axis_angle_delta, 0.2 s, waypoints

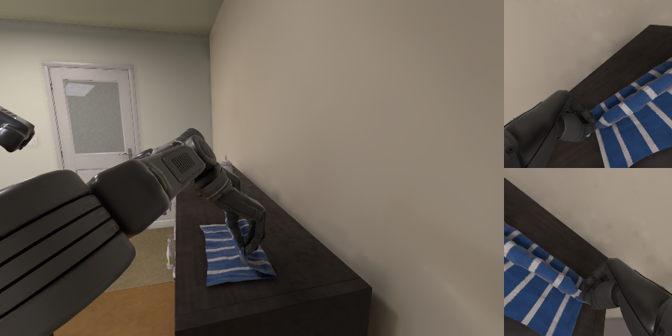R 491 -91 71, 1 0 -100, 100 -6 1, 0, tips 15 39 125, 21 53 126, 4 50 126, -13 47 122, -27 49 109. L 507 146 73, 1 0 -100, -100 6 -1, 0, tips 16 -40 125, 22 -52 126, 4 -50 125, -13 -47 122, -27 -49 109. Camera 345 -585 346, 30 93 -20, 95 -31 0

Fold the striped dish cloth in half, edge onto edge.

right position: -2.2 0.2 -1.7; rotation: -0.03 1.00 0.05 0.4; thumb: 0.1 1.6 -0.6; index: -0.1 -0.8 -0.3; middle: 0.0 -0.5 -0.3; ring: 0.0 0.1 0.0; little: 0.0 0.0 0.0
left position: -2.3 0.2 -1.8; rotation: 0.05 0.99 0.14 0.5; thumb: 0.1 -1.3 -0.5; index: -0.2 1.0 -0.3; middle: 0.0 0.1 -0.1; ring: 0.0 0.0 0.0; little: 0.0 0.0 0.0
